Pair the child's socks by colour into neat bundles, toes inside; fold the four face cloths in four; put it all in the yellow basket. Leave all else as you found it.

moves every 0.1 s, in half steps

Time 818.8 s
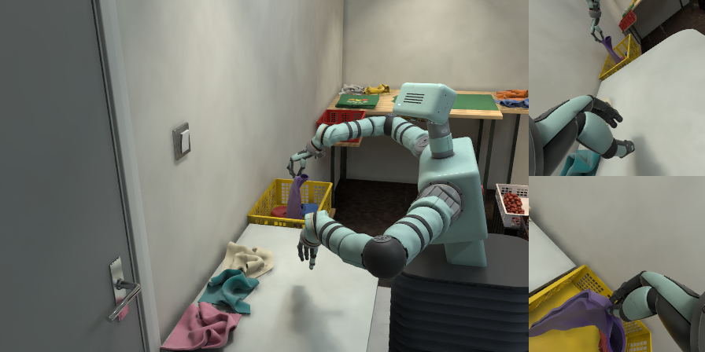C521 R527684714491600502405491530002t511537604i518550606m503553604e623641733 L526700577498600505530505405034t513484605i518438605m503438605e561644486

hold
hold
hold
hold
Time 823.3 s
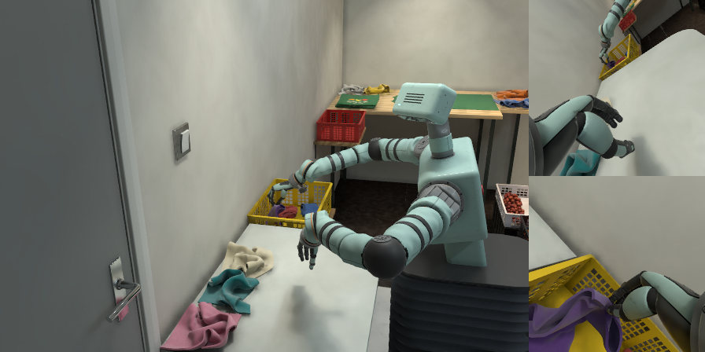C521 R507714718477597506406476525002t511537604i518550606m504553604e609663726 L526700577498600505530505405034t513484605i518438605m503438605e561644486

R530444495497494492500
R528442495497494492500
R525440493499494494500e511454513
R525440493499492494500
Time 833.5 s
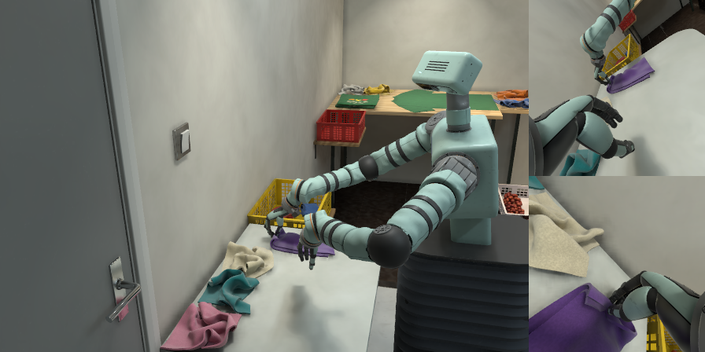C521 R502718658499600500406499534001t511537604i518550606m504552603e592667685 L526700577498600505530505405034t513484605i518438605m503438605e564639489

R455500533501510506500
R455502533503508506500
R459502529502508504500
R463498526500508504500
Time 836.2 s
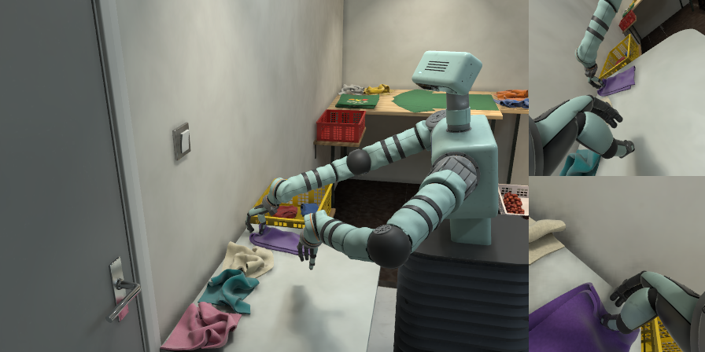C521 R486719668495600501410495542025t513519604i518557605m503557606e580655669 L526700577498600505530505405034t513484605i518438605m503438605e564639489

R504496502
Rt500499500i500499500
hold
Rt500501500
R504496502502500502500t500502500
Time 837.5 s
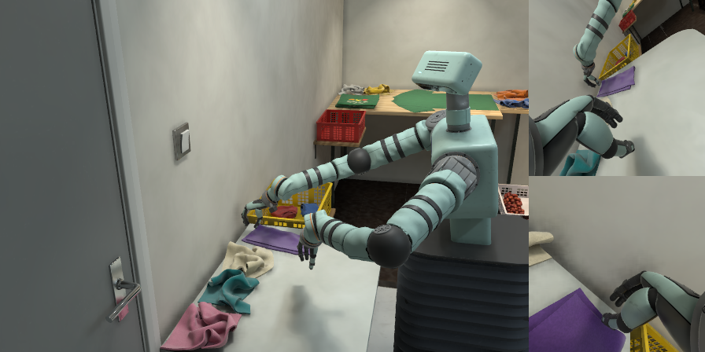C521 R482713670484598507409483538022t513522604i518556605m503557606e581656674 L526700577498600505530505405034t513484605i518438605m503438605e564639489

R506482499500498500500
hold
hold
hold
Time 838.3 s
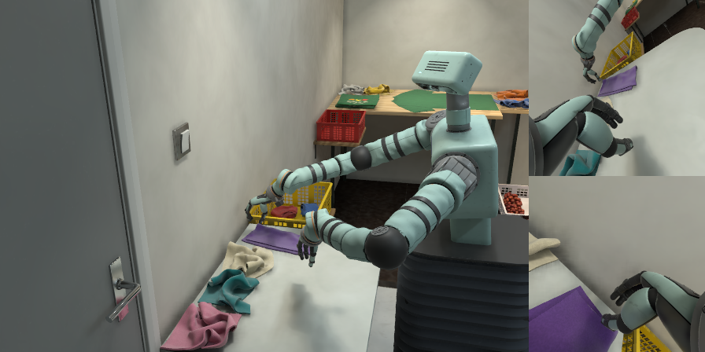C521 R487708670485599505407484532025t512520604i518559605m503558605e586657685 L527700580499600504534505406028t513480604i518440605m503439605e562641491

R558474496497482494500 L506500538500488500500t501489497i500507498m500504499
R564476493497480492500 L506500542500488500500t500501500i500501500m500502500
R566480493497478492500 L504502542498488500500
R565484491497478492500 L504504542498486500500
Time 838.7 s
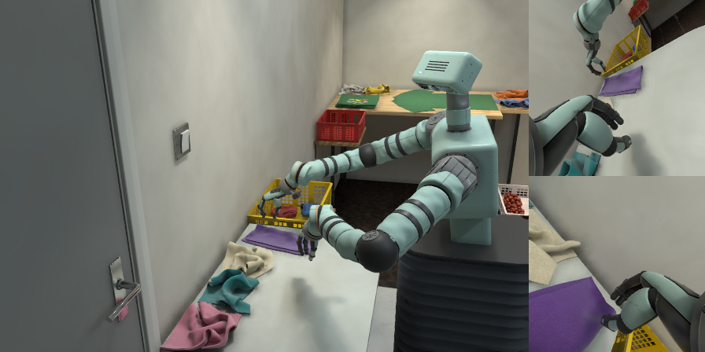C521 R500703668489599502402488518026t512520604i518559605m503559605e595659698 L527701589499600504543504410023t513477604i518442605m503441605e559647497

R565488487499480492500e531494543 L505504544500486500500
R563490485499480492500 L505502546500488502500
R563496483497480494500 L505504546498488502500
R562498481498482496500 L505506546498486500500
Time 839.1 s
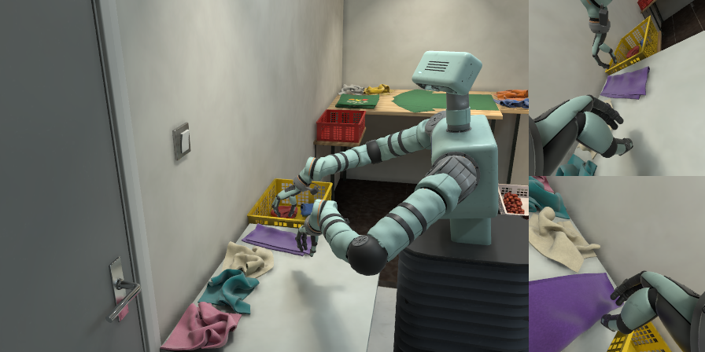C521 R514702665492600500400492502026t512520604i518559605m503559605e602659707 L528702599498600503552503414026t513480604i518441605m503441605e555654506

R564502481499484494500 L503506546500486500500
R564506481499484494500 L503508546500488500500
R562510479500482496500 L503510546500488500500
R562512477500482496500 L503510546500488500500
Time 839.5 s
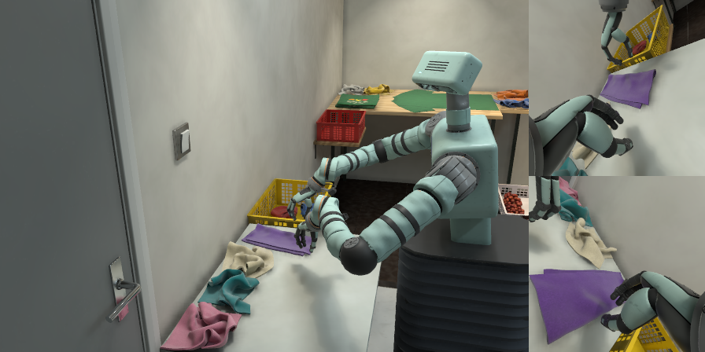C521 R528704660495600500401495490026t512520604i518559605m503559605e610660712 L528705609499600502560502420026t513480604i518441605m503441605e553660516

R558514478500486496500 L503510544500488502500
R550514481500488496500 L504510540500488502500
R541512484500488498500 L503508532500492500500
R529510487500492498500 L502506522500494500500
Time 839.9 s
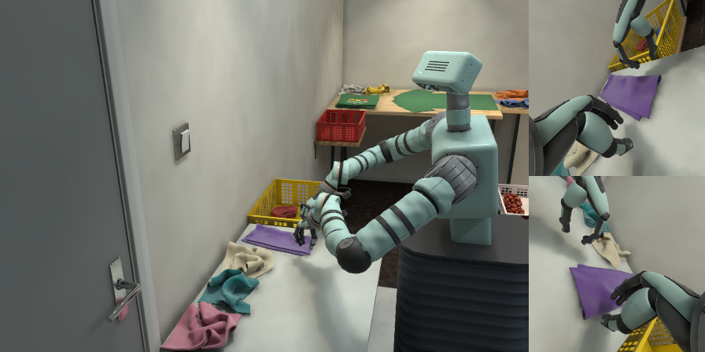C521 R539707656497600499402497479026t512520604i518559605m503559605e615662714 L528708618498600502567502425026t513480604i518441605m503441605e552665526

R517506492500496498500 L501502512
hold
hold
L502496498
hold
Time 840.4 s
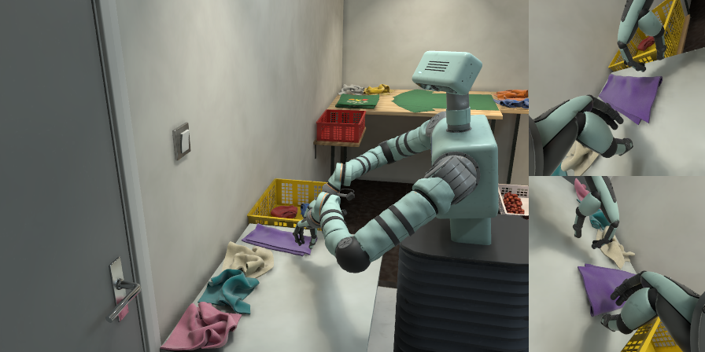C521 R541708655498600499403498478026t512520604i518559605m503559605e616663715 L528708620498600502568503426026t513480604i518441605m503441605e552666528

hold
hold
R500496498
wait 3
R498500498 L501498510
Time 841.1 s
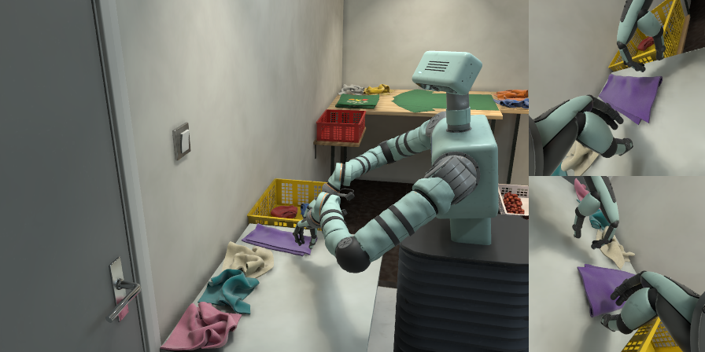C521 R541708655498600499403498478026t512520604i518559605m503559605e616663714 L528708620498600502568502426026t513480604i518441605m503441605e552666528

R494502497500502500500 L498502520500502500500
R490506497500504500500 L495506529
R487510495500504500500 L494508535500502500500
R487514493500506500500 L496514535
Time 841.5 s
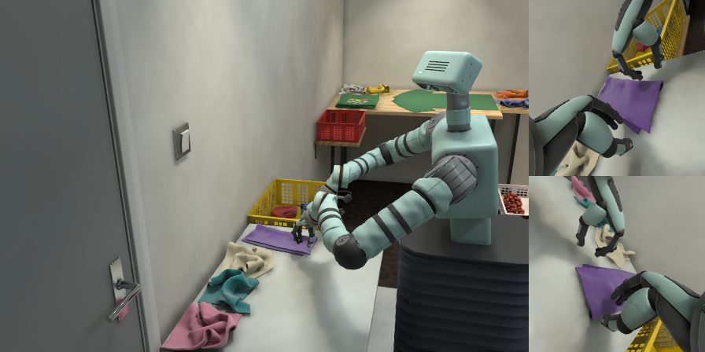C521 R538710654498600499402498480026t512520604i518559605m503559605e614664712 L527710626499600501567502426026t513480604i518441605m503441605e551667534

R487518495500506502500 L497520532500502502500
R489522495500506502500 L497522528500504502500
R491524495 L498524522
R493526495500502500500 L500526516
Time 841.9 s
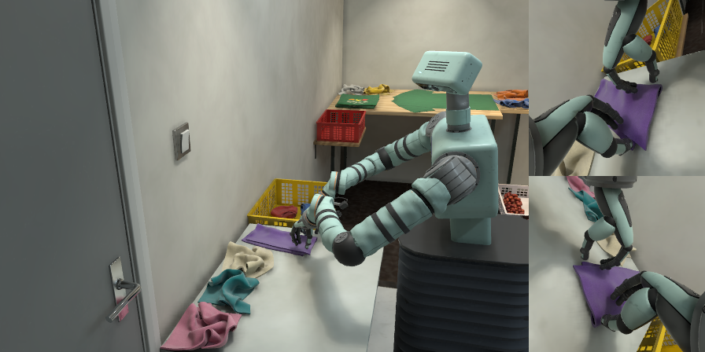C521 R535715653498600499401497484026t512520604i518559605m503559605e613667709 L526716632498600501565502424026t513480604i518441605m503441605e552669541

R496528496 L499526510
R498524496 L501524506
R500518498 L500518502
R502510498 L502508500
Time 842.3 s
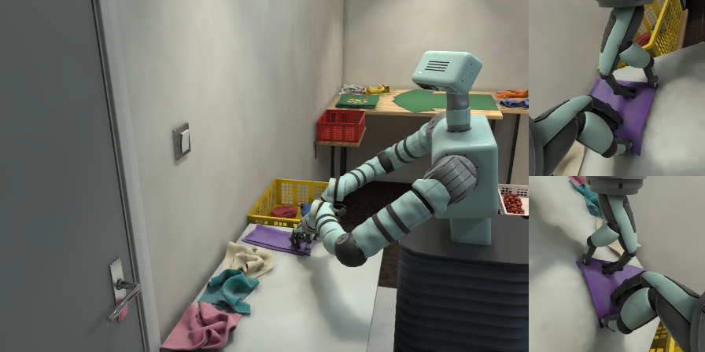C521 R534721653498600499401498484026t512520604i518559605m503559605e613670707 L525721634498600502565502424025t513480604i518442605m503442605e554671543

hold
hold
Rt501502500i500498500m501497500 Lt500498500i500502500m500501501
Rt501504500i500496500m500495500 L502504500t500496500i500504500m500504500
Ri500496500
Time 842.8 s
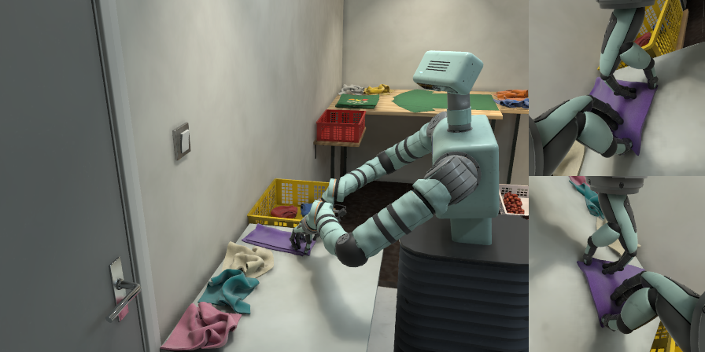C521 R534721653497600499401497485023t512522604i518557605m503557605e613670707 L525721634498600502565503424023t512479604i518443605m503443605e554671543

Rt500504500i500496500m500495500 Lt500496500i500504500m500504500
Ri500496500m500495500 Lt500496500i500504500m500504501
Rt500503500i500496500 Lt500496500i500504500
Rt500503500i500495500m500495500 Lt500495500i500505500m500504500
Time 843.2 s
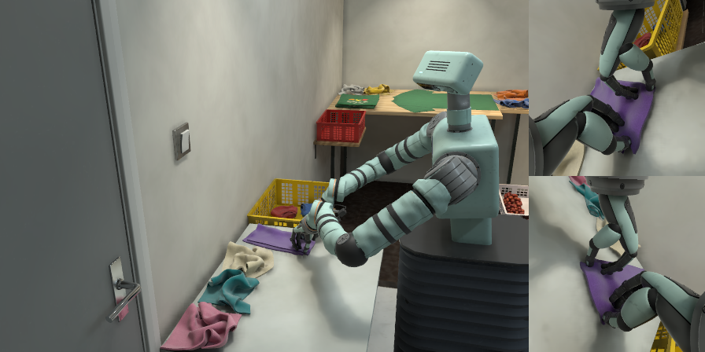C521 R534721653497600499401497484016t513525604i518553605m503553605e613670707 L525721635498600502565503424016t512475605i518447605m503447605e554671543

Rt500503500i500495500m500495500 Lt500495500i500505500m500505500
Rt500504500i500494500m500495500 Lt500494500i500506500m500501500
Rt500504500i500493499m500499499 Lt500493500i500507500
Rt500504500i500493499m500500499 Lt500493499i500508499
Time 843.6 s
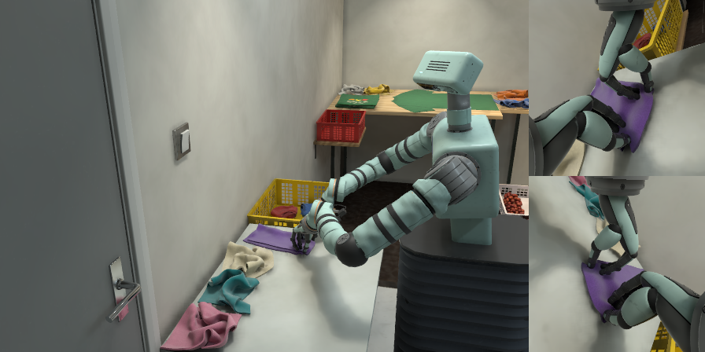C521 R534721652497600499401497484009t513528604i518549606m503550606e613670707 L525721635498600502565503424011t513473606i518450607m503448606e554671543

Rt500505500i499492499 Lt500491499i499503499
Ri499498499 Lt500492497i499508497m501503499
Rt499505500 Lt501485494i499513495m501506498
Rt499506499 Lt502479491i498517493m501508497
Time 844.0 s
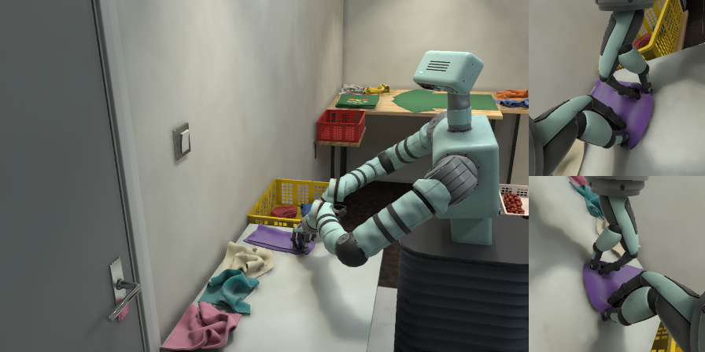C521 R534721652497600499401497484007t513530605i518549606m503551605e613670707 L525721635498600502565503424003t513466604i518453606m504448605e554671543

Rt499507499 Lt502481491i498516493m500508497
Rt500505499m501500500 Lt502486494
Rt500509497i499492497m501498499 Lt504488495
Rt501516493i499487495m500495498 Li502512495
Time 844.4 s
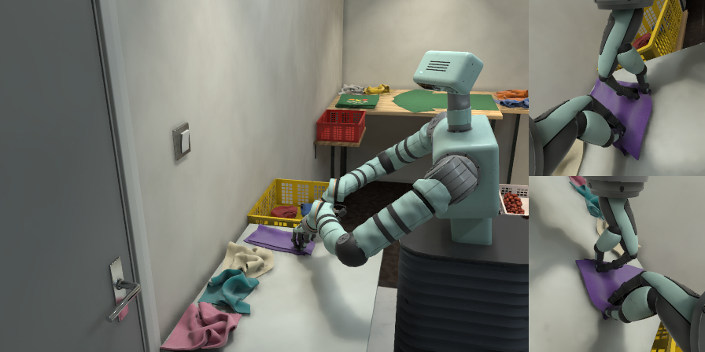C521 R534721652497600499401497484005t513533605i518550606m504551605e613670707 L526721635498600502565503424000t509459601i515457604m503453604e554671543

Rt502521490i499483493m500493497
hold
Ri498485494
hold
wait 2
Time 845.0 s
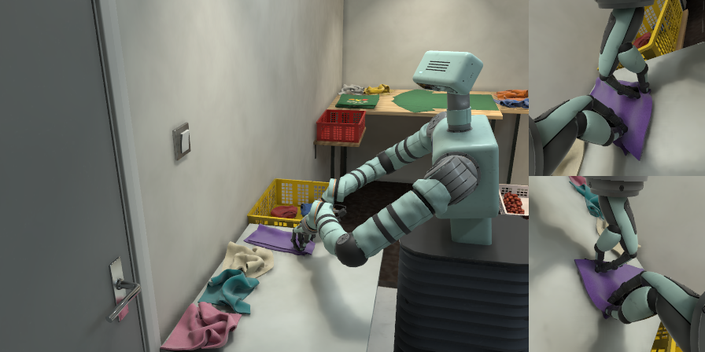C521 R534721652497600499401497484003t513534604i518548606m503550604e613670707 L525721635498600502565503424000t510458601i518460604m503453603e554671543

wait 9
R500496502 L500496498
R498488502 L500488498
R496478502 L498478498
R494468503 L498468500
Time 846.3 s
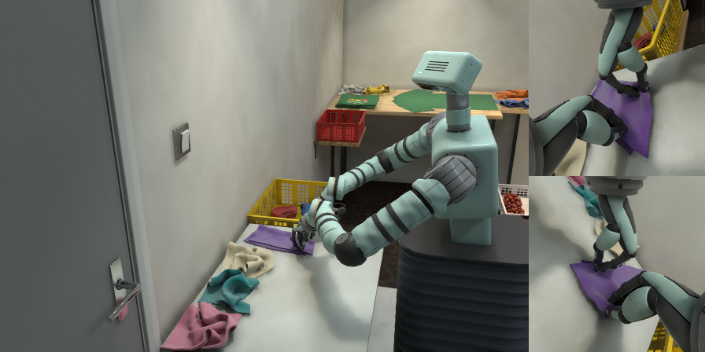C521 R533719653498600499401497484003t513534604i518548606m503550604e612669707 L525719634498600502565502424000t510458601i518460604m503452604e553670543

R494462503e485476508 L498462500
R494460501 L498460500
R494462501 L498462498
R494466501 L498466500
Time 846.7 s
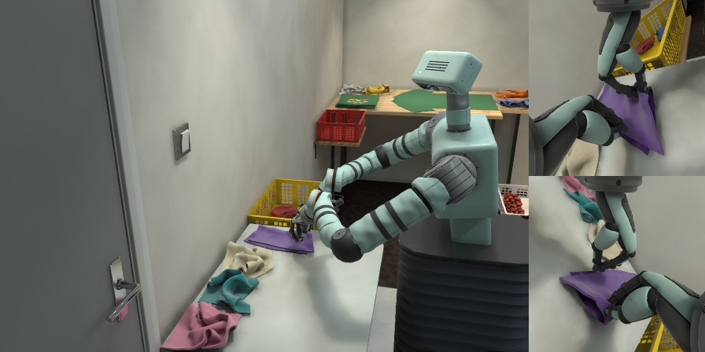C521 R532711654498600499401497484003t513534604i518548606m503550604e610665709 L524711635498600502565503424000t510458601i518460604m503452604e551667543

R496472500 L498474500
R498478500 L500480500
L500486500t504496498i499505498m500502499
Lt503504502i499499501m500499501
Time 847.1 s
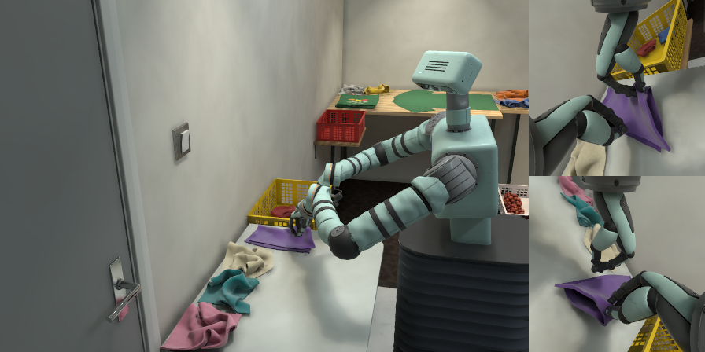C521 R531707654498600499401497484003t513534604i518548606m503550604e609663710 L523707635498600502565502424000t510458601i518460604m503452604e549665543

R502498500 Lt502505502i500499501m500498501
Lt502503501m500499501
Lt502502500
R504504498 L504500498t502507501i501495501m500496501e496496498
R506510497 L504502496t502516502i502485502m500490501
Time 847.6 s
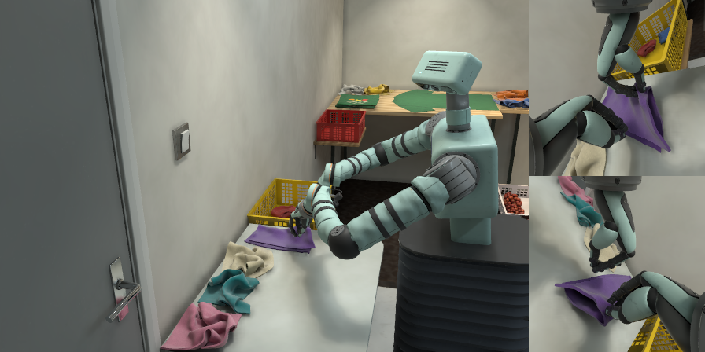C521 R531707654498600499401498484003t513534604i518548606m503550604e609663710 L524707635498600502565502424000t510464603i518457605m503450605e549665543

R508516499 L504504496500498500500t502522501i501481501m500486500
R510520497 L504506496500496500500i499483499
R514526497 L504508496502494500500t501510500
R514528497 L503508494502494500500
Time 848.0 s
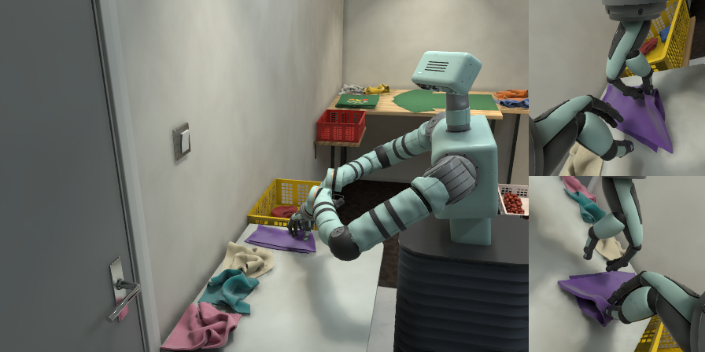C521 R533713653498600499401498484003t513534604i518548606m503550604e611666709 L524709634498600502568503426034t512484604i518437606m503437605e550666542

R512526497 L505506493500496502500
R512524497 L504506496500496502500
R510518497 L504506496500496500500
R506512497 L504504496
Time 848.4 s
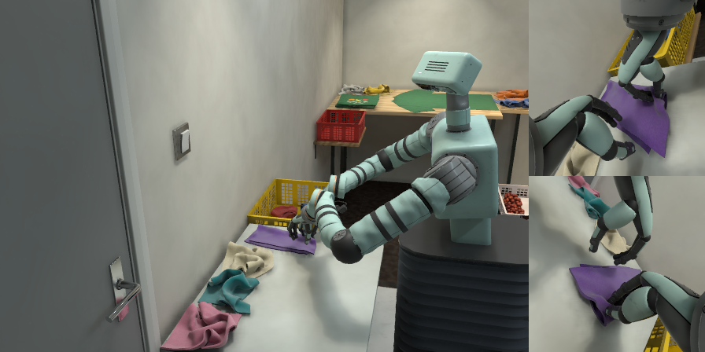C521 R535718653498600499401497484003t513534604i518548606m503550604e613669708 L524711633498600502570503429037t513486604i518436605m503436605e551668542

R504506500
hold
hold
hold
hold
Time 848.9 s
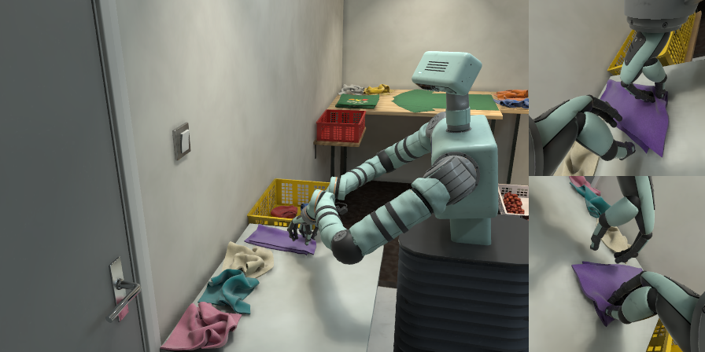C521 R535720653498600499401498484003t513534604i518548606m503550604e613669708 L524712633498600502570503429037t513486604i518436605m503436605e551668541

L500504504500498500500
L501512510500496500500
L503518514500494500500
L501524514500494500500
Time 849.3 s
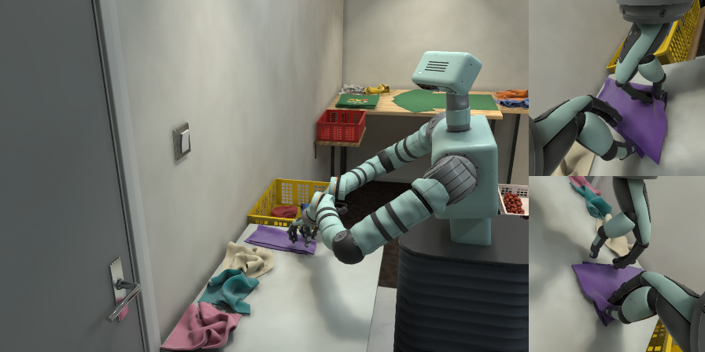C521 R535720653498600499401498484003t513534604i518548606m503550604e613669708 L524715635498600502572503431037t513486604i518436605m503436605e552670544

L503528512500496500500
L503528508500496500500
L505522506
L502516502
